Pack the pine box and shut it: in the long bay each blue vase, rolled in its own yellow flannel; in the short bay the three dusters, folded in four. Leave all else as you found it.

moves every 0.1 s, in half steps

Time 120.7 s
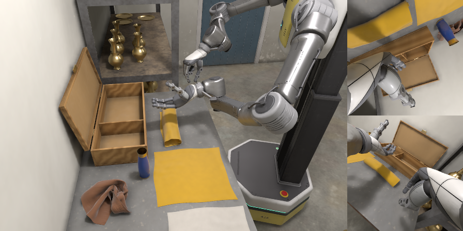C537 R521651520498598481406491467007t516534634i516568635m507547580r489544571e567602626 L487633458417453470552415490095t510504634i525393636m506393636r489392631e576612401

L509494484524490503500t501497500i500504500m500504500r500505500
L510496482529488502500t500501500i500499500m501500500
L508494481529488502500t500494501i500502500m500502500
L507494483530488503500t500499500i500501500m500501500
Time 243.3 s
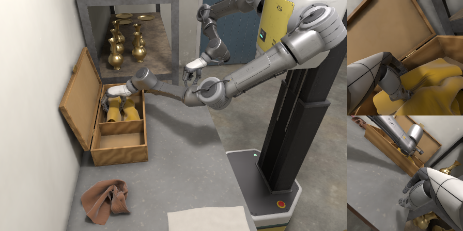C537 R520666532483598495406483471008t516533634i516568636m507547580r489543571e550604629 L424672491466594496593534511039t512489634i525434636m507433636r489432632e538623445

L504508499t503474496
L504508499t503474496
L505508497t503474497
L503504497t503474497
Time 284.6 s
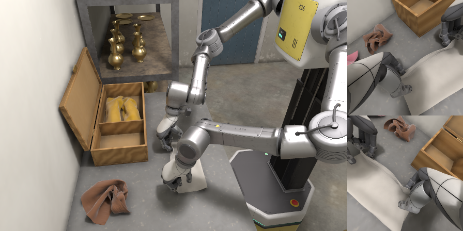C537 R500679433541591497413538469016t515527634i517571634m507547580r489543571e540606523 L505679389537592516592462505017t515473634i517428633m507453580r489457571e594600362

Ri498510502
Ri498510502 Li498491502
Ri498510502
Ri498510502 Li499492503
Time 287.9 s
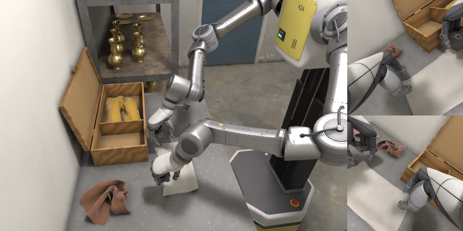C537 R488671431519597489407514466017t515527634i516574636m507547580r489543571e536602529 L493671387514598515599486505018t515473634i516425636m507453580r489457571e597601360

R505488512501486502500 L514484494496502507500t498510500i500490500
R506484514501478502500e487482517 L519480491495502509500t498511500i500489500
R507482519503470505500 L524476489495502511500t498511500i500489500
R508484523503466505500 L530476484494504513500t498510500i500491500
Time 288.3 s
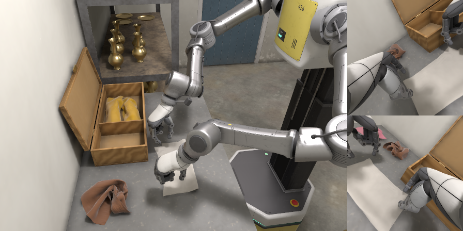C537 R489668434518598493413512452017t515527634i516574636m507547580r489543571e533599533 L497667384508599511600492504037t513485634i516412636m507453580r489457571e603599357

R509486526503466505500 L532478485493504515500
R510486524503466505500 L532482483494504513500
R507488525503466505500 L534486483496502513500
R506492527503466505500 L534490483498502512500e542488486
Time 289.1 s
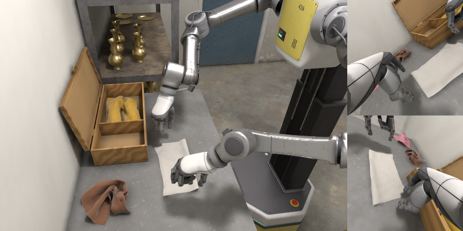C537 R491666444510599504444509417017t515527634i516574636m507547580r489543571e527592547 L509662376490599506599510500046t512492634i516407636m507453580r489457571e625594351

R510504530499466502500 L541492483498502512500
R510504530499466502500 L541494481498502512500
R509506532499466502500 L543494482498502512500
R509508532499466502500 L544494480498502512500
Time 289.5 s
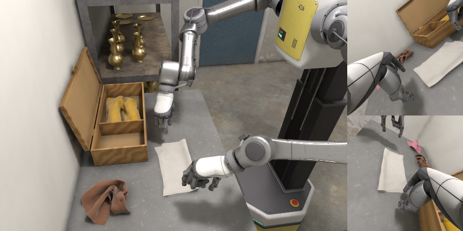C537 R492667451506600505470507405017t515527634i516574636m507547580r489543571e525589552 L519660372480598504598520498046t512492634i516407636m507453580r489457571e637593350

R510512530499466502500 L544494480498502514500
R511514533499466502500 L545496482498502514500
R510514535499466502500 L547498483498502512500
R510516535499466502500 L547498483498500512500
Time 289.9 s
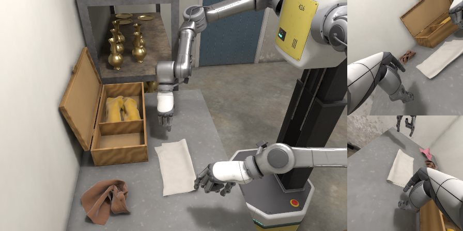C537 R494670457503600506495506400017t515527634i516574636m507547580r489543571e525588556 L528659367470595503595530496046t512492634i516407636m507453580r489457571e650595351

R509518532499468502500e501508502 L545498482497500511500
R508516528499474502500e501508502 L540498485497502510500
R506510521499482502500e502508501 L528498490
R504508514499488502500 L516500494499500504500
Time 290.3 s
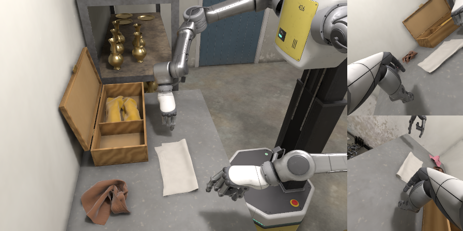C537 R495674463500600505514505401017t515527634i516574636m507547580r489543571e525590558 L535659364464593502593536495046t512492634i516407636m507453580r489457571e661597354

R502502507 L509498498
hold
L501498502
hold
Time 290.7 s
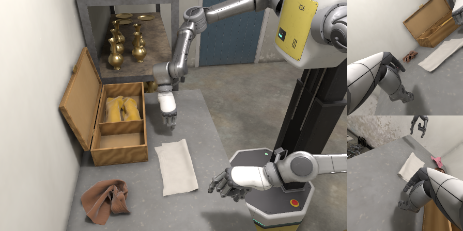C537 R495675464500600505516505401017t515527634i516574636m507547580r489543571e526590558 L536659363463593502593537495046t512492634i516407636m507453580r489457571e662598355

hold
hold
Rt500503500i500503500m500500502
Rt503517499i500519500m499502519r500499507
Rt508544491i501553490m497528548r498509536
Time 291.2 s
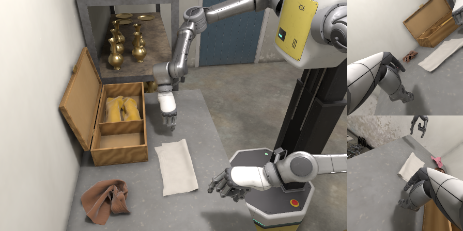C537 R495675464500600505516505401014t516536634i516585636m507547591r489542576e526590558 L536659363463593502593537495046t512492634i516407636m507453580r489457571e662598355

Rt513565475i506569476m496584548r495554557
Rt513561467i511555474m499614510r492601535
Rt509540472i509527482r492603498
Rt504516486i507509492r497565475
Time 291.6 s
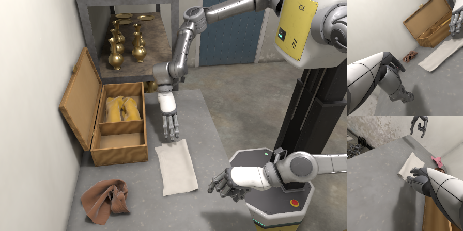C537 R495675463500600505516505401036t530602603i526649611m504660616r481644616e526590558 L536659363463593502593537495046t512492634i516407636m507453580r489457571e662598355

Rt501505495i504507493m501510491
Rm500503497r501506494
R501504502m500502498
R501512502
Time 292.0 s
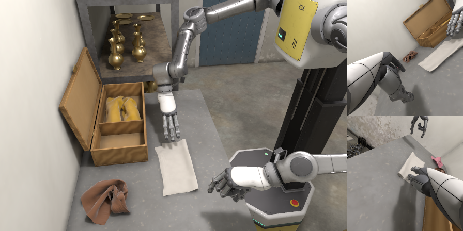C537 R495675464500600505516505401039t530605601i529655605m505665610r481656605e526591558 L536659363463593502593537495046t512492634i516407636m507453580r489457571e662598355

R503522503
R503530503
R503530503
R501524502
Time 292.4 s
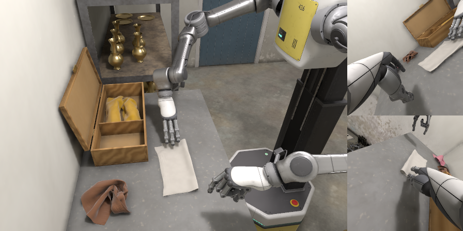C537 R495682464500600505516505401039t530605601i529655605m505665610r481656605e527595556 L536659363463593502593537495046t512492634i516407636m507453580r489457571e662598355

R502516501
R501506502
hold
hold
hold
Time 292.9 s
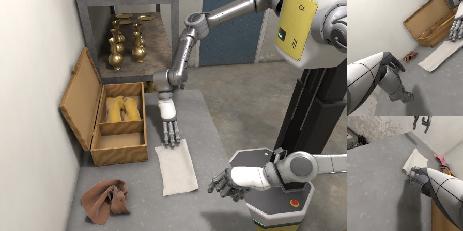C537 R495683464500600505516505401039t530605601i529655605m505665610r481656605e528596556 L536659363463593502593537495046t512492634i516407636m507453580r489457571e662598355

R502500501
R502504501
R503504503
R503502503
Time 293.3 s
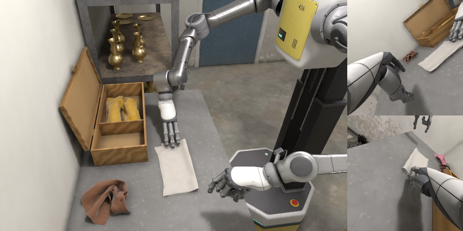C537 R495684464500600505516505401039t530605601i529655605m505665610r481656605e528597555 L536659363463593502593537495046t512492634i516407636m507453580r489457571e662598355

hold
R502500501
R506502502
R509502505500502500500
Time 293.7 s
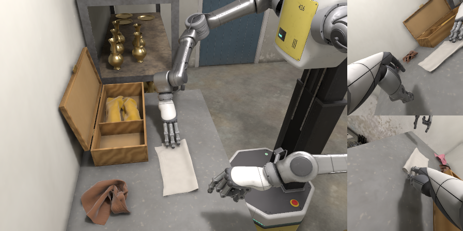C537 R496685464500600505516505401040t530605601i529655605m504666609r481656605e528597555 L536659363463593502593537495046t512492634i516407636m507453580r489457571e662598355

R516500509500504500500
R526500512500508500500
R531500514502510501500
R534500512502510501500m500499502
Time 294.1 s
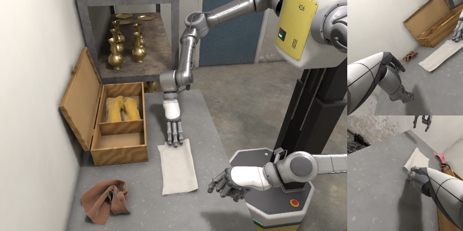C537 R501685466500600506510506401040t530605601i529655605m504667608r481656605e528597560 L536659363463593502593537495046t512492634i516407636m507453580r489457571e662598355

R528500513500508500500
R520502508500506500500m501498503
R513502506
Rm501497504
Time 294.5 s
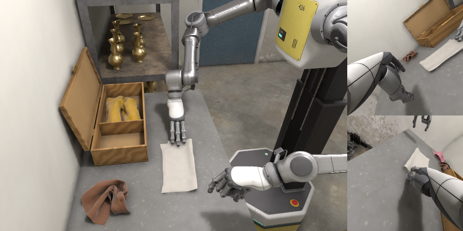C537 R504685467500600505506505400041t530605601i529655605m504668608r481656605e528598564 L536659363463593502593537495046t512492634i516407636m507453580r489457571e662598355

hold
Rm502496505
hold
R509500511502502501500
R520502525502506501500m502496504
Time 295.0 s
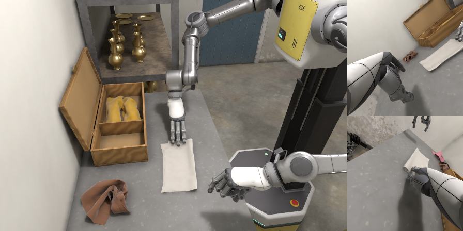C537 R505685467500600505505505400040t530605601i529655605m505667609r481656605e529598566 L536659363463593502593537495046t512492634i516407636m507453580r489457571e662598355

R529502534502508499500m501495505
R535502538502510499500m501495505
R537502536502510501500
R541504536502512501500m501495505
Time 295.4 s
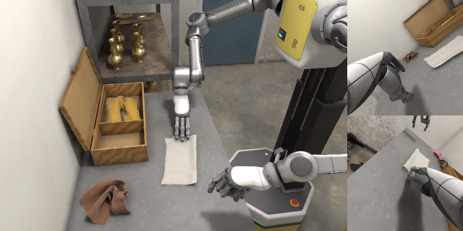C537 R511685473500600505499505400040t530605601i529655605m505666609r481656605e531601576 L536659363463593502593537495046t512492634i516407636m507453580r489457571e662598355

R545504532502514499500
R548502527502514499500
R552502522504514499500m500495506
R552504516504516499500
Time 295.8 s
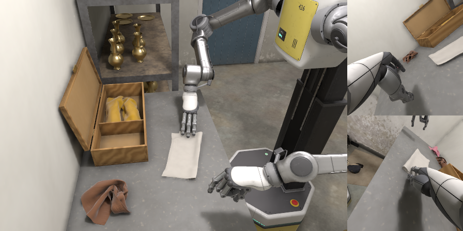C537 R520685479501600504488504401040t530605601i529655605m505666610r481656605e538609585 L536659363463593502593537495046t512492634i516407636m507453580r489457571e662598355

R552504507502516499500
R554504500502516499500
R553504491504516499500
R553504485504518499500m502495506
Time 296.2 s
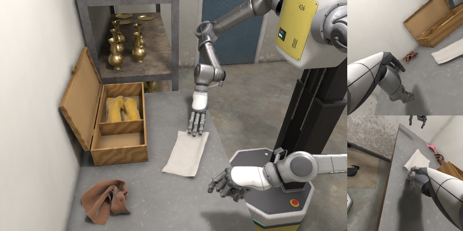C537 R532685479502600504474504403040t530605601i529655605m503666610r481656605e545618588 L536659363463593502593537495046t512492634i516407636m507453580r489457571e662598355

R554504481504518499500
R553504478504518499500m503494506
R553504476504518499500
R552504474504518499500
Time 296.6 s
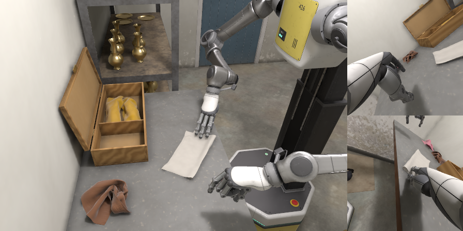C537 R543685474502600504461504408039t530605601i529655605m504665610r481656605e553629584 L536659363463593502593537495046t512492634i516407636m507453580r489457571e662598355

R551504469504518499500m503495505
R550504467504518499500
R550506467505518497500m503496505
R548504464503518497500
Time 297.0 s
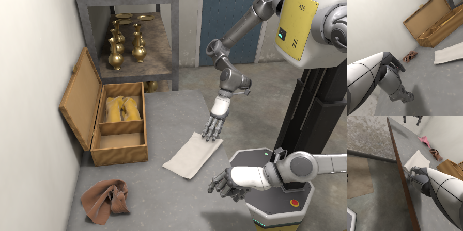C537 R553685467502600503448504415039t530605601i529655605m505665610r481656605e561639576 L536659363463593502593537495046t512492634i516407636m507453580r489457571e662598355

R545504461504518499500
R543504461504518499500
R541504460505518497500
R540504458503518497500
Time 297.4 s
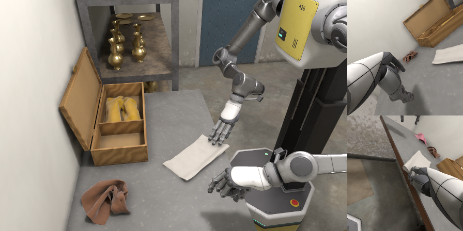C537 R561685459503600503436504424040t530605601i529655605m505666610r481656605e569646564 L536659363463593502593537495046t512492634i516407636m507453580r489457571e662598355

R538504457503518497500m502495505
R536504457505518497500
R532504457505518497500
R530504457502516499500
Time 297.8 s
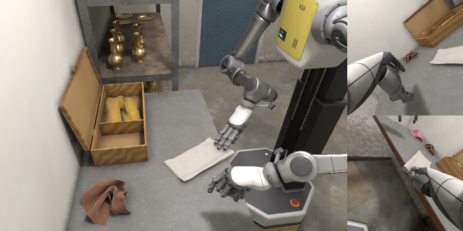C537 R568685449503600503425504434039t530605601i529655605m505665610r481656605e577650552 L536659363463593502593537495046t512492634i516407636m507453580r489457571e662598355

R527504458502516499500
R525504458503516497500m502496504
R523504459503514497500
R520504460503514497500
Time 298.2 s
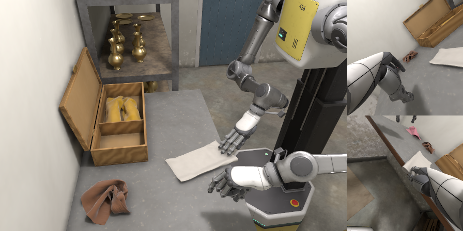C537 R573685441503600502418504443039t530605601i529655605m505665610r481656605e584651540 L536659363463593502593537495046t512492634i516407636m507453580r489457571e662598355

R517504465503512497500e518494449
R511504478m501496505e489488467
R507502485503504497500e478484477
R508502480501508496500e481480467
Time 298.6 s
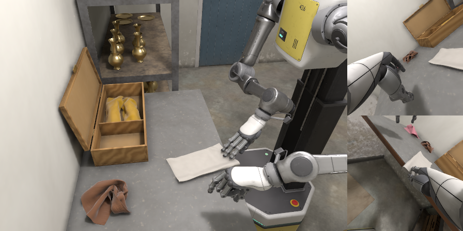C537 R576685434503600502414504450040t530605601i529655605m505666610r481656605e584650533 L536659363463593502593537495046t512492634i516407636m507453580r489457571e662598355

R501498502500500500500e501500498
hold
hold
Rm499498502
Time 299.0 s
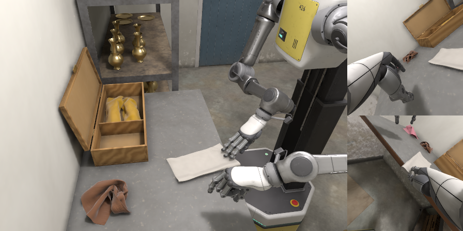C537 R576685434503600502414503450039t530605601i529655605m506664612r481656605e584650533 L536659363463593502593537495046t512492634i516407636m507453580r489457571e662598355

hold
Rm498499501
hold
Rm498499501
R499494504m498499501e490494497 L506498506499500502500
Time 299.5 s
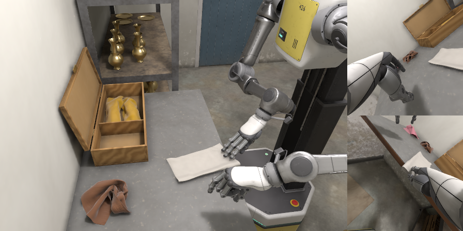C537 R576685434503600502414503450039t530605601i529655605m505665611r481656605e584650533 L536659363463593502593537495046t512492634i516407636m507453580r489457571e662598355

R496486505m498499501e478490496 L514500510501498504500
R493470510m499500500e465484498 L528502517500496508500
R489458515m501502498e451476502 L541504525500496513500
R485456523500496500500m501502498e441472509 L548506533501494517500
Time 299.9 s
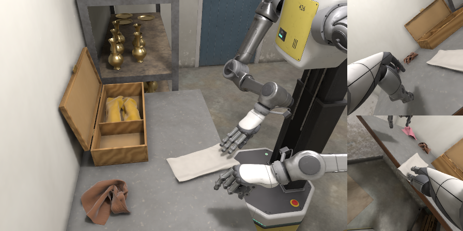C537 R573679437503600502414504449039t530605601i529655605m504665611r481656605e577646533 L542660367457590501590543498046t512492634i516407636m507453580r489457571e670605361

R481464530500492500500e435468520 L551508538501492519500
R474470536499490502500e432466532 L548510542500492521500
R469474539499488502500e442470541 L540510546500494521500
R466478544500486500500e454480549 L529510550500494515500
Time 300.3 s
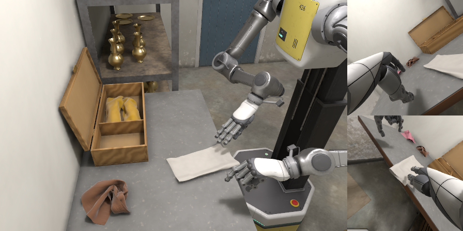C537 R568673443502600502417503444040t530605601i529655605m505666610r481656605e564640540 L550662375445584499584555502046t512492634i516407636m507453580r489457571e685622380

R465480548498486499500e462484557 L519510554500494508500
R463482552498486501500e464482562 L514510558499494504500
R460482555499486502500e468480565 L513508560500494500500
R462484557499486502500e481488569 L512508562500494500500
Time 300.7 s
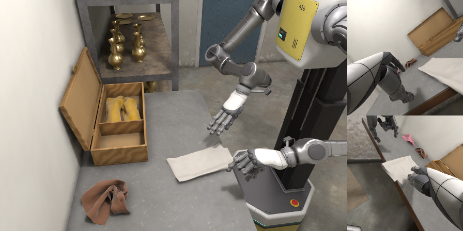C537 R559669455501600501425501434040t530605601i529655605m505666610r481656605e556636554 L554664388443582495582557506046t512492634i516407636m507453580r489457571e689632395

R461486559499486502500e486488573 L512508564500496500500
R461488561498486501500e481478576 L514510565500496500500
R459488559498486499500 L512510562500494500500
R459492559500486500500 L512512562
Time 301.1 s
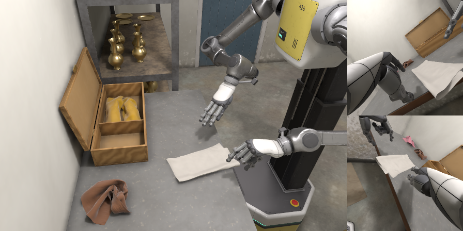C537 R550667468500600500433500426040t530605601i529655605m505666610r481656605e552632571 L556667401443582493581558510046t512492634i516407636m507453580r489457571e691638410

R461494559499488502500 L511512562500496500500
R464496558498488501500 L510516557500494500500
R466496559498488501500 L509518553
R466498559498490501500e496462570 L508522548502496501500
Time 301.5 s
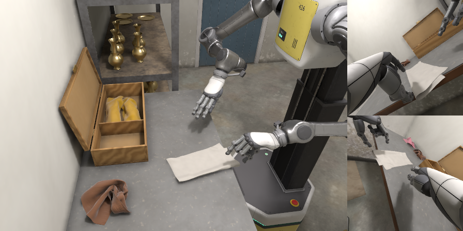C537 R543666478499600499439499421040t530605601i529655605m505666610r481656605e550625587 L558670412443582491581557512046t512492634i516407636m507453580r489457571e693643427

R468500557498492501500e499460566 L508526544
R469500555498494501500 L504536541500498500500
R471500556498494501500 L504544537
R474502553499494502500 L503544532500498500500
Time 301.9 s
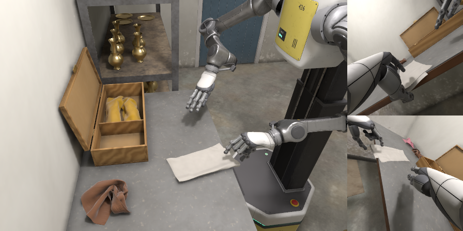C537 R535666492498600497444496417040t530605601i529655605m505666610r481656605e551617601 L558679421443582490581558514046t512492634i516407636m507453580r489457571e692645442

R477502547499496502500 L503540526
R484502533 L501532517
R490502520498498499500 L501520511
R495500509500498500500 L501510504
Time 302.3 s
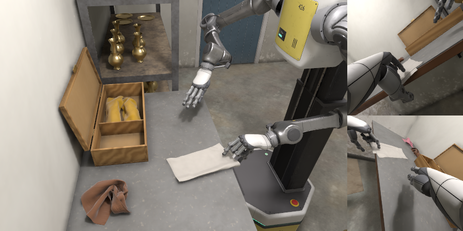C537 R531667498498600496446495416040t530605601i529655605m505666610r481656605e553613609 L558685425443582490580558514046t512492634i516407636m507453580r489457571e690645451

L502502501
hold
hold
R502500499
hold
